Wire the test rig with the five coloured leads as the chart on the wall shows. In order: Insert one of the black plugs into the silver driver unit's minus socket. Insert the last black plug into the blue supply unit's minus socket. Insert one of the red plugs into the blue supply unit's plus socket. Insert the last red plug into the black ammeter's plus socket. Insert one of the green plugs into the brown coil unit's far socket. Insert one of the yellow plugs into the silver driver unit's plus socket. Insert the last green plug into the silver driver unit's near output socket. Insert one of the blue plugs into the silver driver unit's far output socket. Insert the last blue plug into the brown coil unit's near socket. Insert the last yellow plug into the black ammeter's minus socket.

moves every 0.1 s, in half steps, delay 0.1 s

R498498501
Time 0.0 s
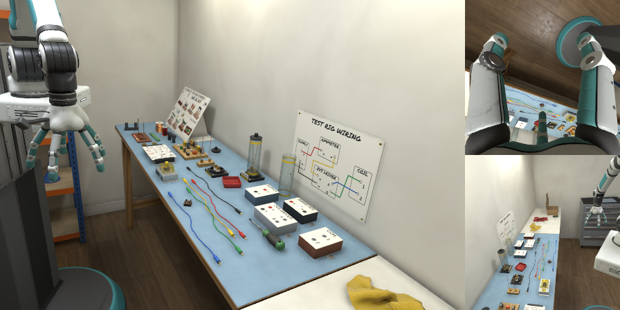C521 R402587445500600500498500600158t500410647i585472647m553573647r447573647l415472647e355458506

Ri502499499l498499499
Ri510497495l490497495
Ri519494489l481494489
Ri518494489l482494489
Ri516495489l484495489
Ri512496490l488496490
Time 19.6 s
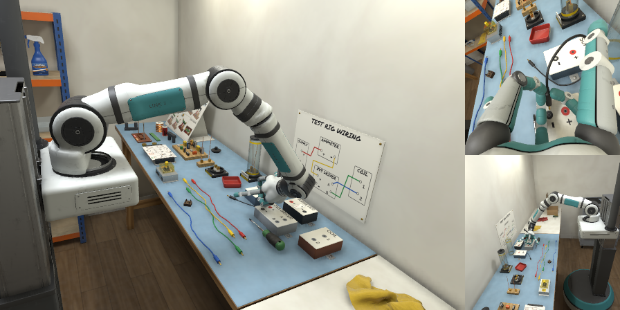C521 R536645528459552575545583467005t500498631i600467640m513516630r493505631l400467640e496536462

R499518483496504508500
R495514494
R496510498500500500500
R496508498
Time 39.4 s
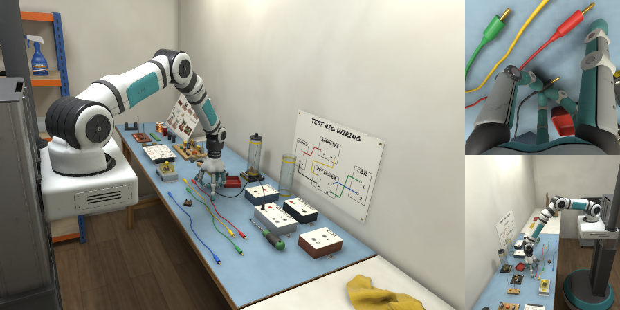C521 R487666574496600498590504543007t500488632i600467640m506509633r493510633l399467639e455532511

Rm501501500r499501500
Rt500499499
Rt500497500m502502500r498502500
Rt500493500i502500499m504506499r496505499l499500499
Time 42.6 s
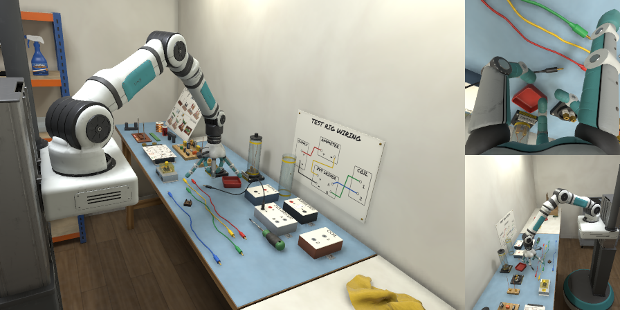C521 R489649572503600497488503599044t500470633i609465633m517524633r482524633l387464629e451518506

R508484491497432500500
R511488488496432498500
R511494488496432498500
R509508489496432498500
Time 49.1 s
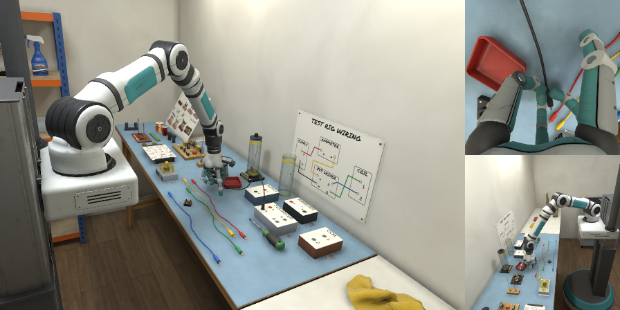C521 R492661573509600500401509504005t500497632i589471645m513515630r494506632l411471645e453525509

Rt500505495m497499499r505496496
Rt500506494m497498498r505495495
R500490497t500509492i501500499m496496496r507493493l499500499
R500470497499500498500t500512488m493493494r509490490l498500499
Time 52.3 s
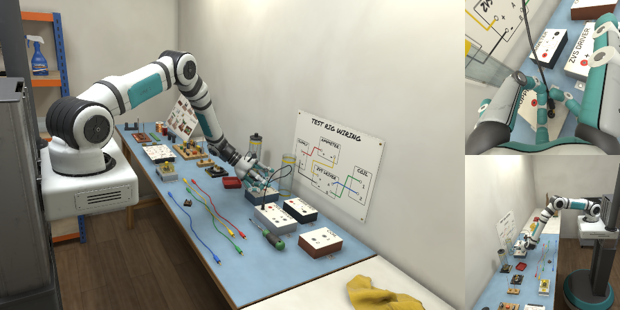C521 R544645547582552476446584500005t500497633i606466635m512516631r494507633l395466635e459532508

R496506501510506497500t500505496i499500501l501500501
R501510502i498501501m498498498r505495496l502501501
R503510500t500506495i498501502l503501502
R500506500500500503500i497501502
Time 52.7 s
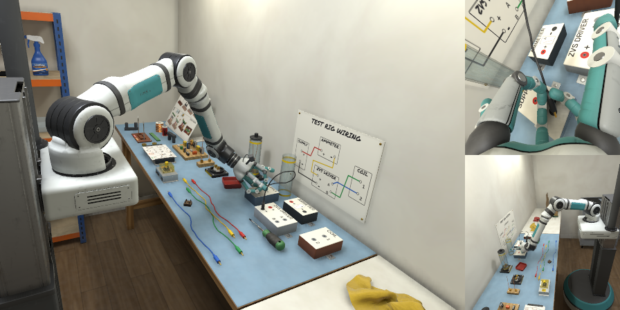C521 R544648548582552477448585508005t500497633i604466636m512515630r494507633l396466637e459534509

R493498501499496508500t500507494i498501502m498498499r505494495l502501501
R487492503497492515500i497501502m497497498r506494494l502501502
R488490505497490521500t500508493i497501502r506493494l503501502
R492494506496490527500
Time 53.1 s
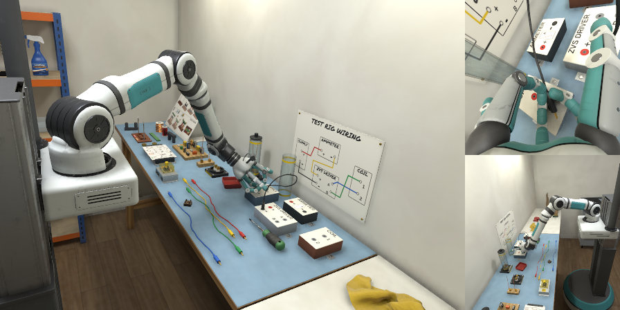C521 R542648549578559479441580504004t500497633i601467638m511514630r494507633l398467638e459532508

R495496507496490529500t500508492i498501501m497497497r507493493l503501502
R494498505496490529500t500509492i496501502m496497497r507492493l504501502
R494498505499490530500t500506495i494502503m498499499r505494496l506502504
R494500505500492528500i493502504l506502504
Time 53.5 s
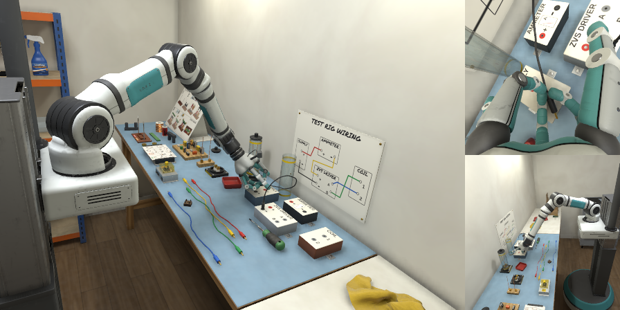C521 R540648551565574482425566496003t500498632i598469640m511514630r494506632l402468641e460526505

R497498503500494518500l506502503
Ri495501503
Rr506494495
Rl502501501
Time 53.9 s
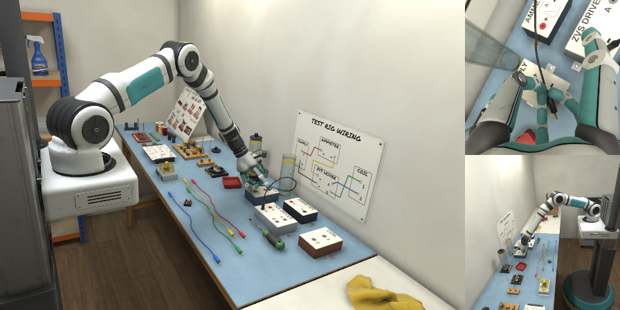C521 R539648552557580484418557493003t500497633i591470644m511514631r494506633l409471644e462525503

hold
Ri499501500
R497494497
R490474498501502502500
R477454501504502505500
R445462506507504515500
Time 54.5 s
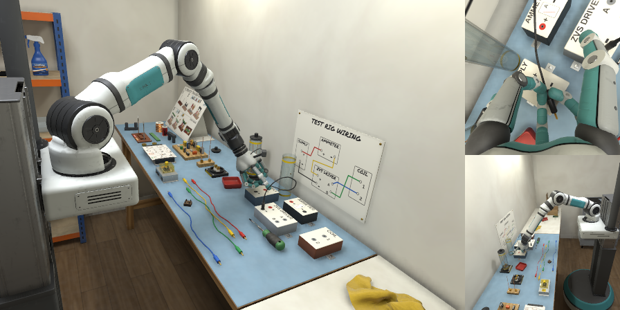C521 R539646552557581484418557494003t500497633i589471645m511514631r494506633l411471645e461523503

R415482511512508524500
R407500513514512530500t500507494m497498498
R409512513515512534500t500509492m496497497r507492493
R417526512515512534500t500510491m496496496r508491492
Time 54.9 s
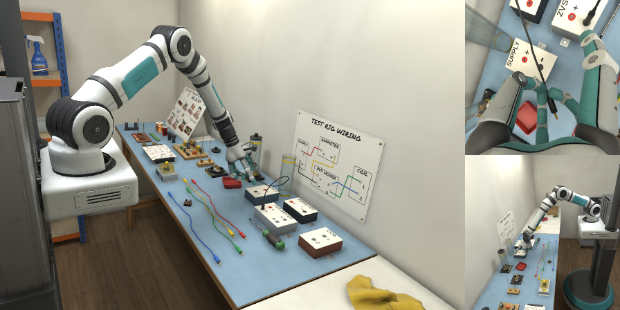C521 R522642554543590489410544503003t500497633i589471645m511514631r494506633l411471645e456514501

R424538512515512534500t500511489m495495495r508490491
R435558513513512534500t500512488m494494495r509489490
R450574515510510531500t500513487m496495496r510488489
R469578513507508520500
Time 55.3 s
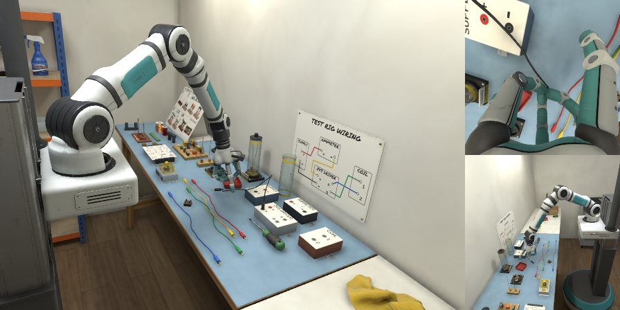C521 R505651558519598496403519515000t500498632i589471645m508510627r494507632l411471645e456515502

R484570508505504512500t500514487
R493546504t500512487
R497524500t500511488
Rt500502493i506498497m500502500r504495494l496499498
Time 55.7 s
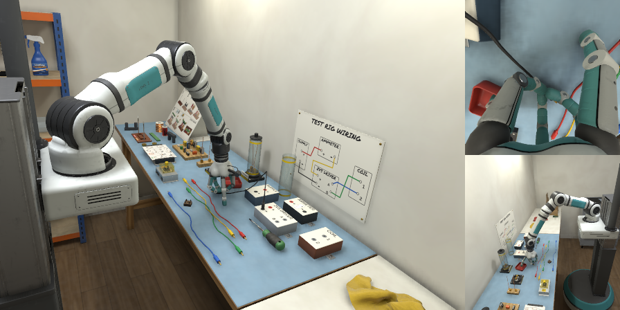C521 R500665561509600499402509519000t500499632i589471645m508509627r495507632l409470644e459525505

R499518496t500485500i511496495m505509504r495509500l486496492
Rt500473502i515495492m509515506r488518502l485496491
Rt500477503i518494487r486521504
Rt500483502i514495488m506509503r484523508l492498494
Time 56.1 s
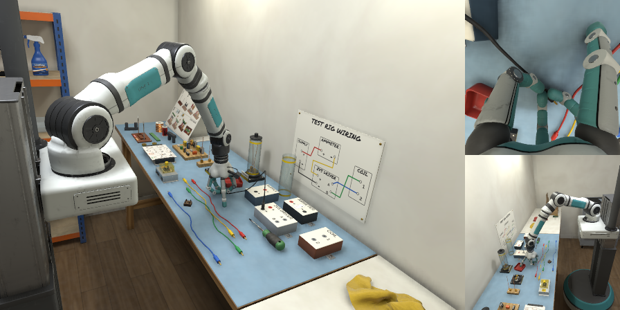C521 R500666561508600499402508519013t500486631i600467640m512516630r494508625l398467638e459526506

Rt500490501i509497492r487520508l493498494
Rt500495501i504499496r497505502l492498493
R499498496t500497500r500500501
R499486496t500501500m501502501r502498501l498499498
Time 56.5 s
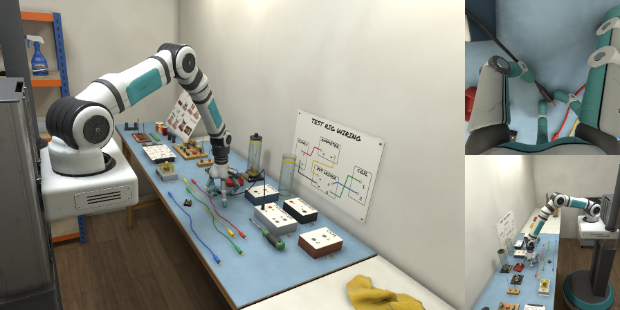C521 R500667561508600499402508519047t500469633i612463630m517523632r480528632l389464631e459527506

R499472496m501502501r502497501
R500456497t500502500m500501500
R500450497m500499500r501498500
R500466497m500499500
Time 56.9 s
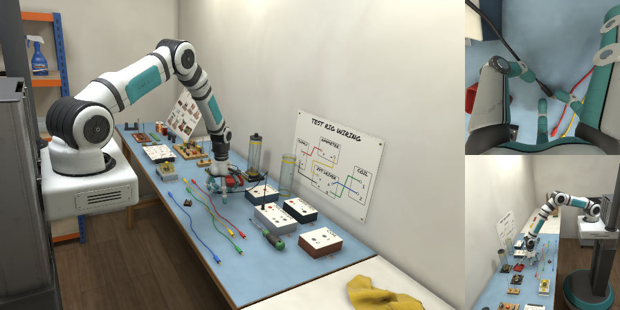C521 R500662561508600499402508519046t500469633i612464629m518525633r482525633l387463629e458523505

hold
hold
R499498498
R499498498
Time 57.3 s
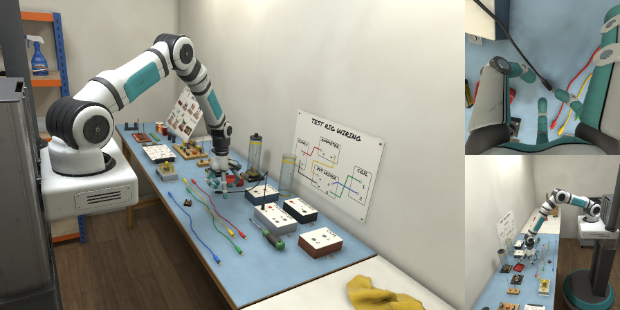C521 R500658561508600499402508519044t500470632i613464629m518524633r482524633l387463629e457520504

R504502499502492499500
R510508502502482499500
R510514502500476500500
R506520501500474500500
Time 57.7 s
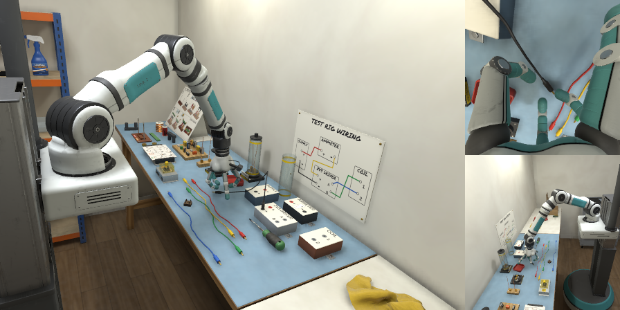C521 R501659561509600500401509512044t500470632i613464629m518524633r482524633l387463629e458521504

R502524499500480500500
R502522499502488499500
R500520497
R497514497
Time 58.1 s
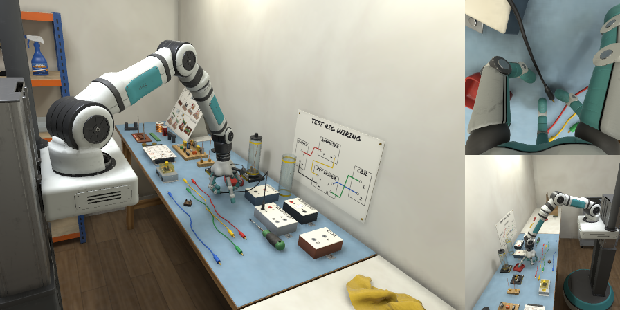C521 R502664562509600501400509497044t500470632i613464629m518524633r482524633l387463629e459525505

R499506498500500500500
hold
hold
Rt500499500m499498500r501498500
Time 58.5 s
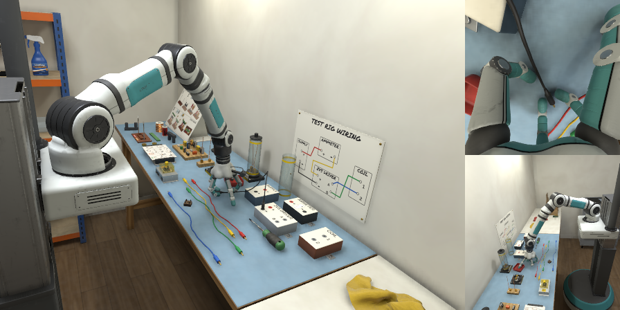C521 R502667562509600501400509497044t500470632i613464629m518524633r482524633l387463629e460527506

Rt500502500m497496500r503496500
Rr503496500
Rm497496500r503496500
Rt500504500m497496500r503496500
Rt500505500m497496500r503496500
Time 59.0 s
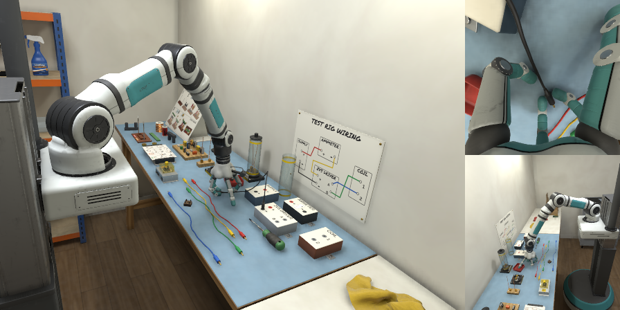C521 R502667562509600501400509497036t500472632i613464629m515520633r485520633l387463629e460527506

Rt500505500m497496500r503496500
Rt500504500m496496499r503496499
Rt500504500m499500499r504495499
Rt500504500
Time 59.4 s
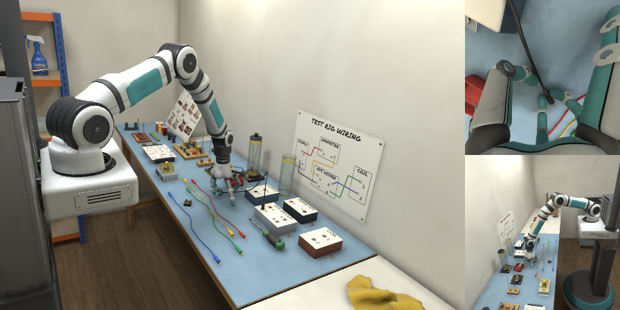C521 R502667562509600501400509497026t500478633i613464629m512516633r487516633l387463629e460527506

Rt500505500r504496499
Rt500505500r504496499
Rt500505500r504496499
Rt500505500m499500500r504496499
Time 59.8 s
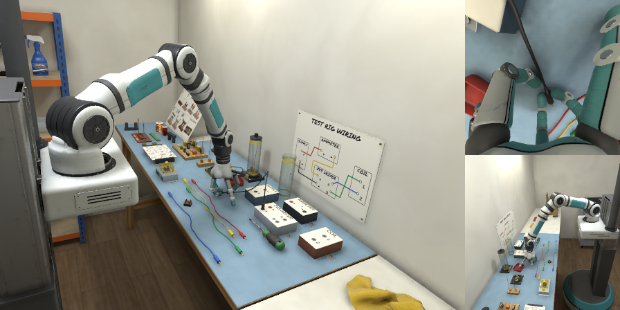C521 R502667562509600501400509497020t500483633i613464629m514517633r490512633l387463629e460527506

Rt500505500r505496499
Rt500505500r505496499
Rt500505500r505496499
Rt500505500r505496499
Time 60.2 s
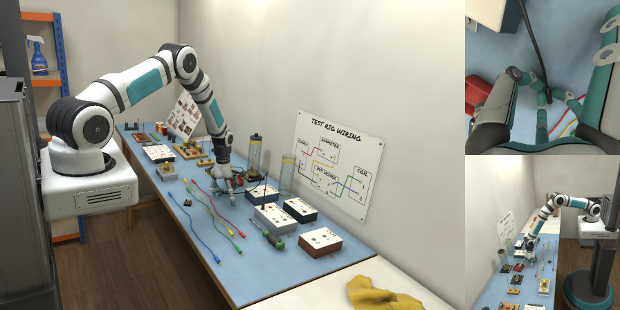C521 R502667562509600501400509497013t500489633i613464629m515517633r492508633l387463629e460527506

Rt500505500r505495501
Rt500500499r502500499
Rt500501497i498500502m496497497r503499496l502501502
Rt500501498i495501504m497498498r502500496l505502504
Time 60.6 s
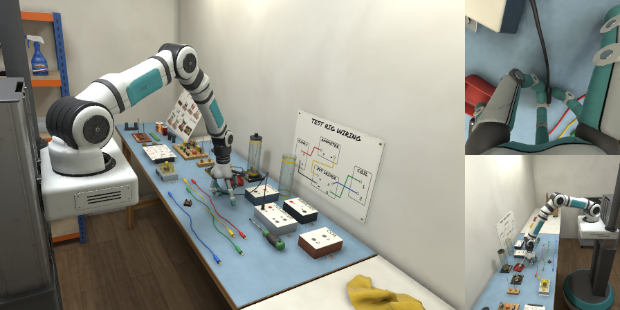C521 R502667562509600501400509497009t500492633i613464629m515518634r494505634l387463629e460527506

Rt500502498i494502505m496497497r503499497l506502505
Rt500502499i494502505l506502505
Rt500501500i494502505m497498499r502500499l506502505
Ri495502504l506502504
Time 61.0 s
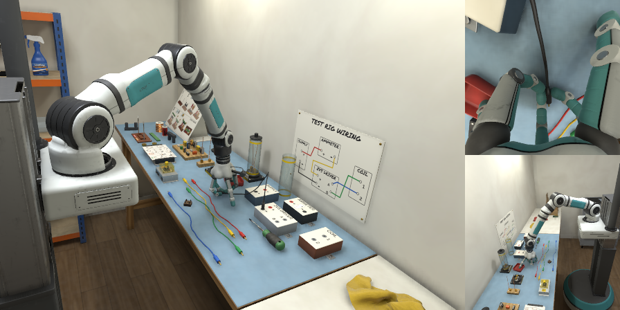C521 R502667562509600501400509497008t500493631i607465634m514517633r494505632l393465634e460527506

Ri495502504l505502504
Ri497501502l503501502
Rt500500499
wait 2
Rt500503498i501500500m495496497r505497497l501500501
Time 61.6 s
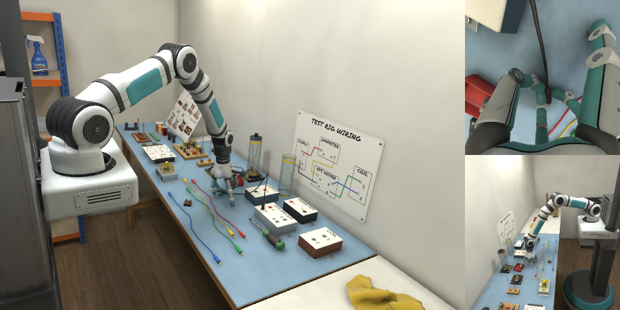C521 R502666562509600501400509497009t500493631i601467639m514517633r494505632l397467637e460527505

Rt500507495i498501501m493493494r506495494l504501503
Rt500507494i495502503r507494493l506502504
Rt500504498i493502504m495496497r505497497
Rt500500501i493502504m498500500r503500500l506502504
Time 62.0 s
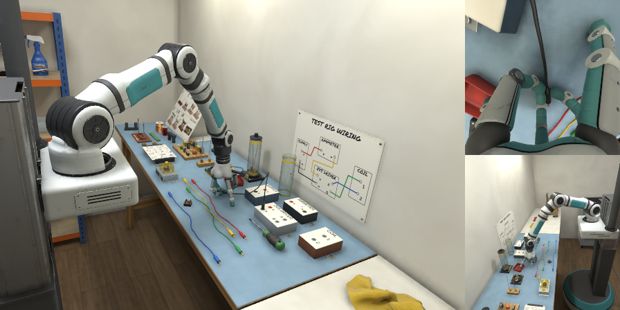C521 R502666562509600501400509497006t500494630i600468639m513515632r494504631l398467638e460526505

Rt500503499m496498498r505498498l507502504
Rt500506495m494495495r507495494
Rt500507494i495502503m493493494
Rt500507494i494502503m493493494r508494493l507502504
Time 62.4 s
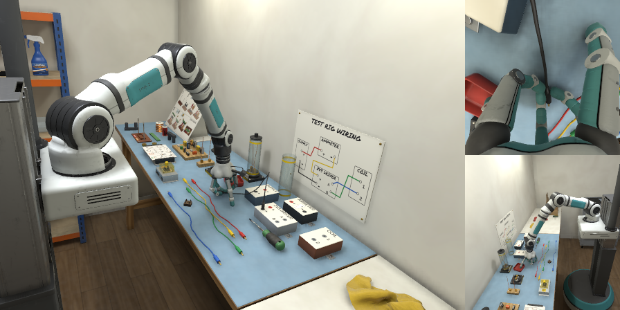C521 R502666562509600501400509497007t500494631i597469641m513516633r493504633l401468640e460526505

hold
R499496496i494502503
R497490497i494502503
R497484497l507502504
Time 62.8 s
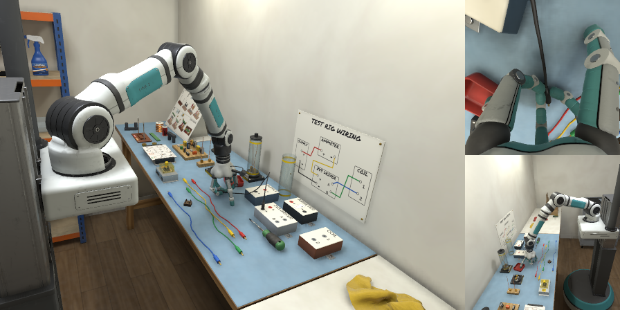C521 R502666562509600501400509497005t500495631i594470643m513515632r493504632l403468641e460526505

R500478497l506502503
R500470497
R500468497
R499478498
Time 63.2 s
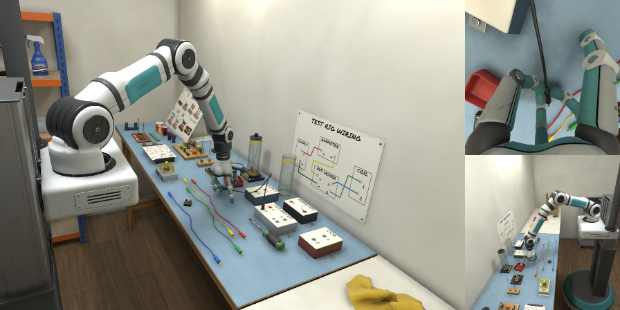C521 R502662562509600501400509497005t500495631i590471645m513515632r493504632l410470644e459523504

hold
hold
hold
R500476497499500498500t500511490m491492492r510492490
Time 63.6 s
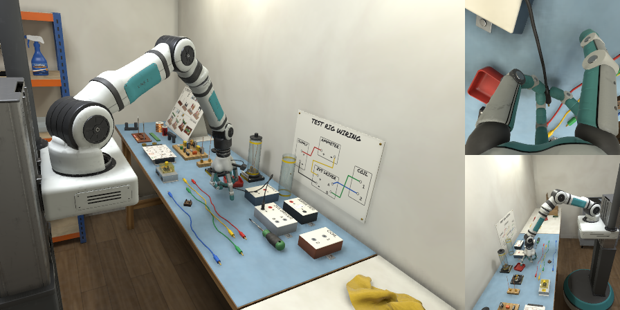C521 R502659562509600501400509497005t500495631i590471645m513515632r493504632l410470645e458521504

R500452497499500496500m490491492r511491490
R503430497496502485500t500512489m490491491r511491489
R508418494491502474500m491491491
R518422490490502469500
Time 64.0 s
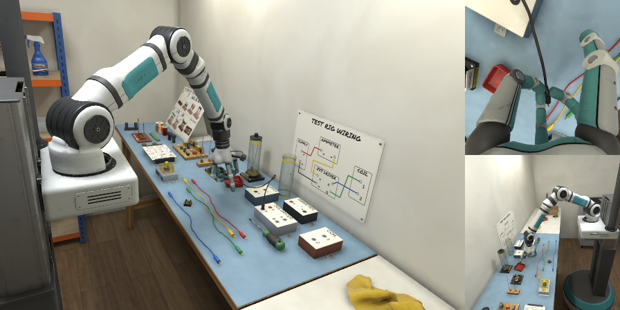C521 R503648562517599498401517497005t500495631i590471645m513514632r493504632l410470645e455515502

R531438487490504466500r511491490
R541454484490504466500m491491492
R547466482490502466500
R550478479490502466500
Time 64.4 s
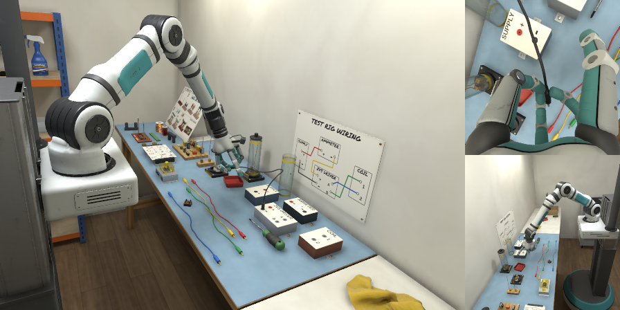C521 R511635559540591490409540497004t500495631i590471645m513514632r493504632l410470645e450508500

R552486478490504466500
R555490478490504466500
R555492478492502465500
R558496475492502465500
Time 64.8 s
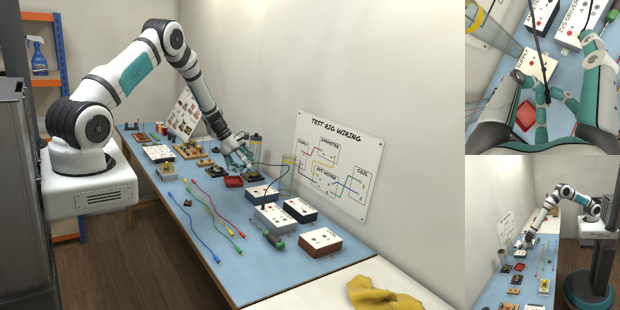C521 R524632554561577483421562496004t500495631i590471645m513514632r493504632l410470645e450510501

R562498474490502466500
R568510472492502468500
R569526471493502470500
R552544478495502478500
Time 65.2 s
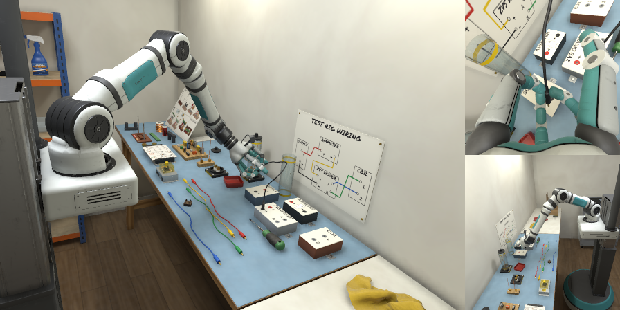C521 R539633549578559477439579492004t500495631i590471645m513514632r493504632l410470645e454518504

R527554485498500488500
R509546492
R502530496
R497514497
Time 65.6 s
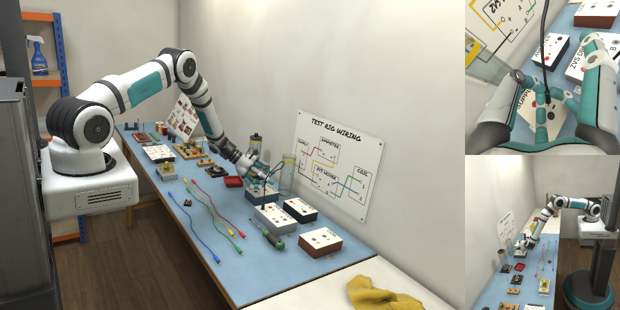C521 R545643547582552476445583491004t500495631i590471645m513514632r493504632l410470645e459530507

hold
hold
R500498497
hold
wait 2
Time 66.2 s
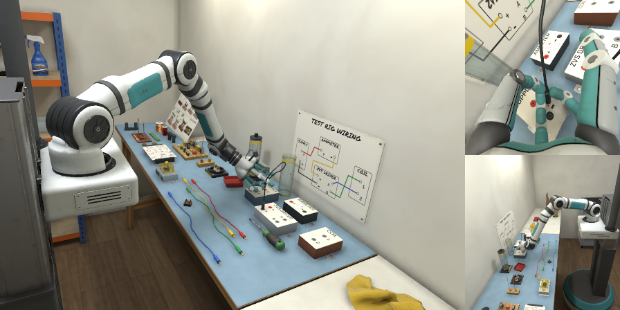C521 R545645547582552476445583491004t500495631i590471645m513514632r493504632l410470645e460532508

R484504506498500501500
R472508513497498503500
R479512509
R494512502
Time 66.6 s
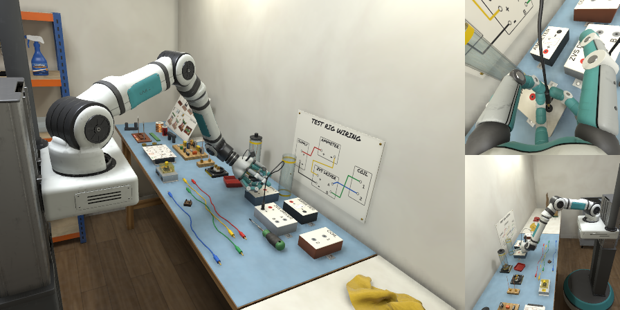C521 R541646549582553476444582489004t500495631i590471645m513514632r493504632l410470645e458532509

R502510499
R502506499501500502500
R499502498502498509500
R496498498502496514500
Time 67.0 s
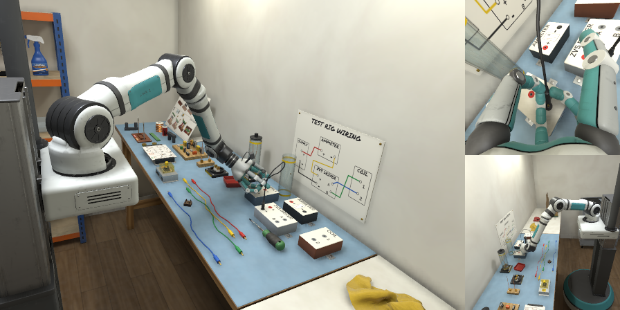C521 R541649549581554477443581489004t500495631i590471645m513513632r493503632l410470645e458535510

R496496501501494520500
R494496505499492524500
R491496505499492527500
R491498505500492528500
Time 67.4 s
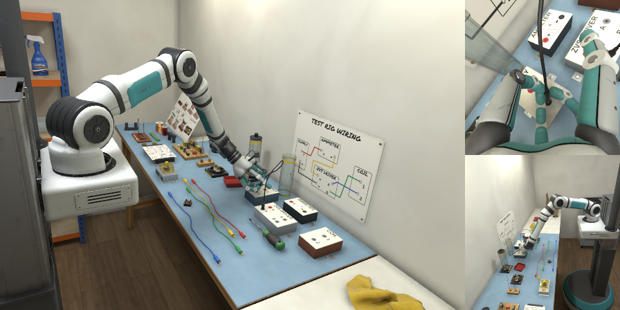C521 R540649550572566480431571486004t500495631i590471645m513513631r493503632l410470645e459530507

R495498504502494530500
R495498504502496530500
R496500501503496519500
hold
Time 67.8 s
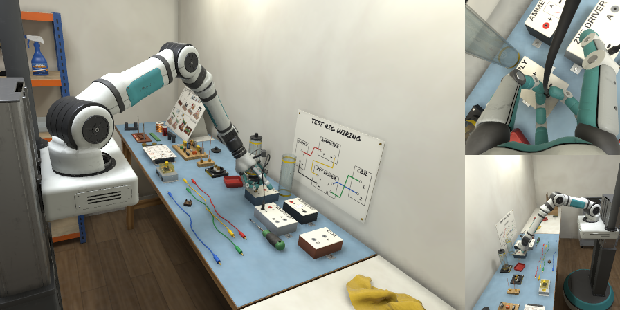C521 R539649552558580484418555483004t500495631i590471645m514512631r493503632l410470645e461526504

hold
hold
hold
hold
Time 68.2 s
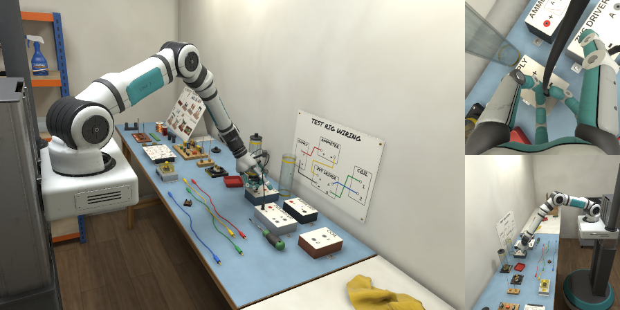C521 R539649552557581485418555483004t500495631i590471645m514511631r493503632l410470645e462525504

hold
R497500500494500508500
R496502501489498515500t500517482i501500500m486489487r514486483
R496502501492498512500t500520478m484486483r516484479
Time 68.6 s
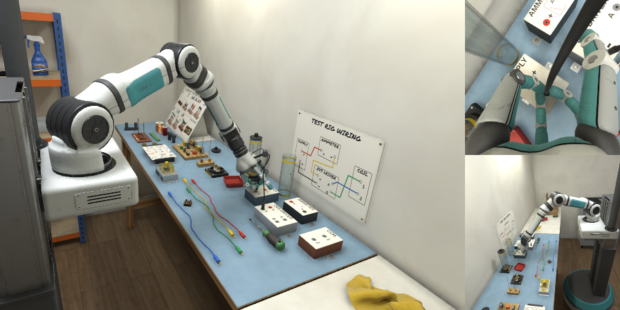C521 R538649552554582482416551481004t500495631i590471645m514511631r493503632l410470645e462526504

R494502499498500507500i499500500
R496504498t500520478i499500500
R499504496
R498506494
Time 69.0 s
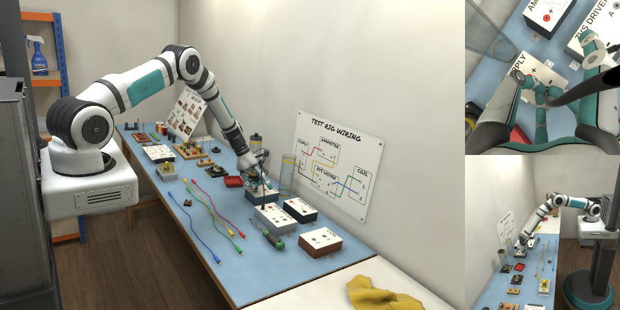C521 R538650553550584481414547480003t500496631i589471645m514510630r493503631l410470645e462527504

R498508494
R499510496r517484479
R499508496
hold
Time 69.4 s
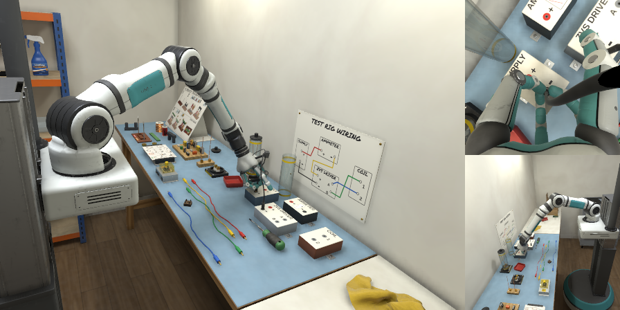C521 R538651553550584481414547480003t500496631i589471645m514510630r493503631l410470645e463528504

hold
hold
R498502494505500512500t500519480m484489486r516485481l501501501
R498500494509500526500t500517483m486490489r515486484
R501500494512500529500t500516485m487492490r514487486
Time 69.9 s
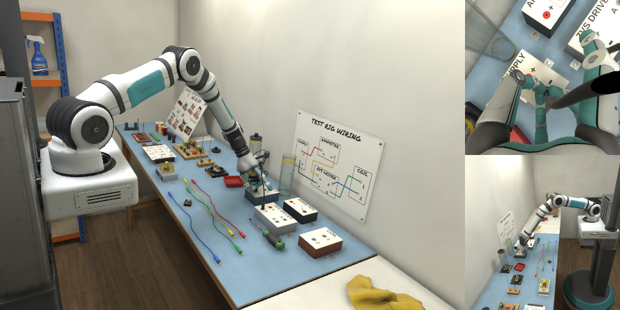C521 R538651553547586482412544481003t500496631i589471645m514510630r493503631l410471645e463528503

R499500496512500529500t500515486m487493491r513488487
R499500496513500531500t500514487r513489488
R499502496513500531500m487494492
R499502496512500529500t500513487r513489488
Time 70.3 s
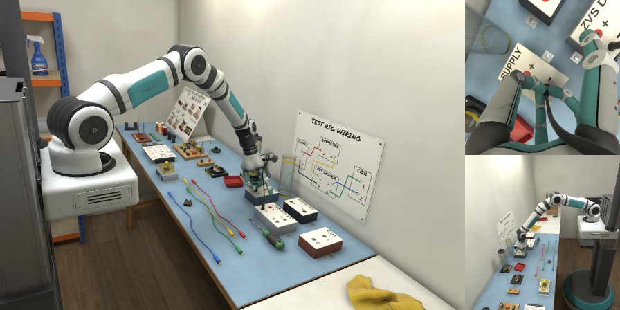C521 R537652553527596490405525483003t500496631i589471645m514509630r493503632l411471646e468527499

R499502496510500528500t500513488m488495493r513489489
R497502497508500519500
hold
Rr513489489
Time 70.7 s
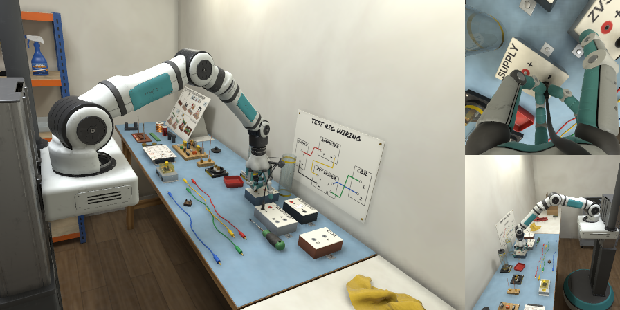C521 R537652553508600497401508485003t500496632i589471645m514508630r493503632l411471646e473529496

hold
hold
hold
R499500496499500498500t500510491m490497495r510492492
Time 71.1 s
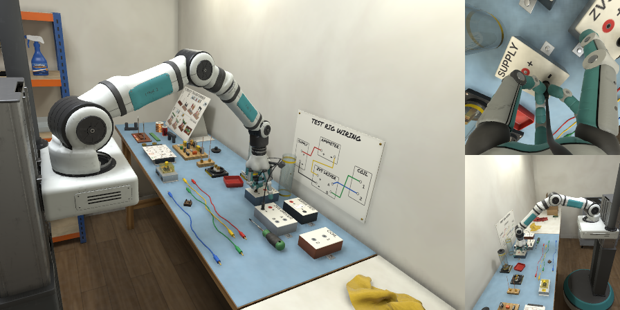C521 R537652553508600498401507485003t500496632i589471645m514508630r493503632l411471646e473529496

Rt500504497m497499499r504497498
Rt500499500m501500500r501500500
R497502497r500501500
Rt500499499m500501499
